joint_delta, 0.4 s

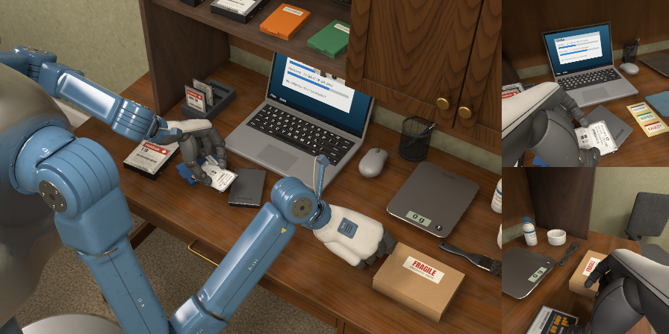R joints -6 16 29 127 -5 -90 72, 548 -620 836, 47 4 -88, 7 -100 -1, 54, tips 21 15 177, 22 118 178, 9 62 105, -14 57 94, -30 56 85. L joints 54 17 -86 123 15 -88 111, 522 -190 847, 2 -45 -89, -100 -7 1, 28, tips 22 -32 176, 23 -99 178, 9 -64 90, -14 -61 80, -32 -59 72. Torso joints 355. Camera -465 -1047 2204, 56 42 -72, 58 -82 -3

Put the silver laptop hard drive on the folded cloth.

R478553615486610500446499t500500500i500501500m500500500r500500499l500500500 L509407502400501506498485t502476494i502522494m500500500r500500500l500500500 T499
